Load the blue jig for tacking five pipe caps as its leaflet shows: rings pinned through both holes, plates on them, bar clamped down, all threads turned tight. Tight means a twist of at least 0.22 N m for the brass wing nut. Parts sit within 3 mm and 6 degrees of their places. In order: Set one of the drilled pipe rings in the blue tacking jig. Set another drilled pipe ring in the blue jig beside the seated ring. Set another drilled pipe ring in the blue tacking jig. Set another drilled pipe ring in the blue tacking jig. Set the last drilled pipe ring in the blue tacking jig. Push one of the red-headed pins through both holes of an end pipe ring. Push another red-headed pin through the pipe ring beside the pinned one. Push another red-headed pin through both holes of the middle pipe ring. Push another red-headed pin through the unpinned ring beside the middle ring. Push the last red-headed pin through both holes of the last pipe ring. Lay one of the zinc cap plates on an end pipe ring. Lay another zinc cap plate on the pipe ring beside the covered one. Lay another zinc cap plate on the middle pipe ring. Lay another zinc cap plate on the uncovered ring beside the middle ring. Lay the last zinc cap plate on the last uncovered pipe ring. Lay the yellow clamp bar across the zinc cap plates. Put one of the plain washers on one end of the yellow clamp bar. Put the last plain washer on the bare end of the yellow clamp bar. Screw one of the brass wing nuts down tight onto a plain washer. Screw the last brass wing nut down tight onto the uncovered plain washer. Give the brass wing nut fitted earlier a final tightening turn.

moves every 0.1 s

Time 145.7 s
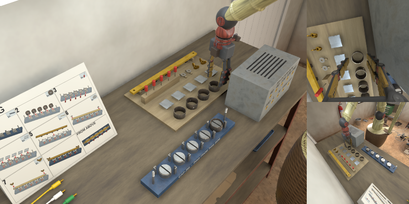C542 R570702514500600500566500425062e626566455

R501498500500479500500
R501498500500486500500
R501498500500493500500
hold
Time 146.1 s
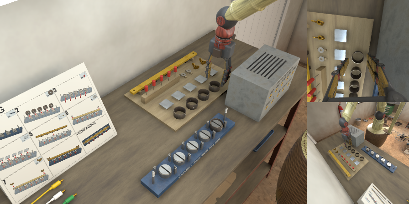C542 R570702514500600500582500442062e626566455

hold
R501499499500506500497
R501499499500512500500
R501499500500519500500
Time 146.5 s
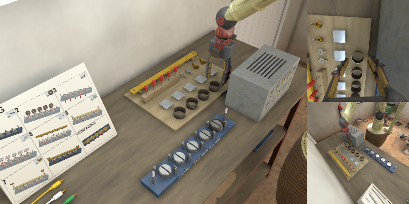C542 R569702514500600500576500436062e626566455

R502499500500524500500
R502499500500528500500
R502500500500530500500
R501500500501531500500
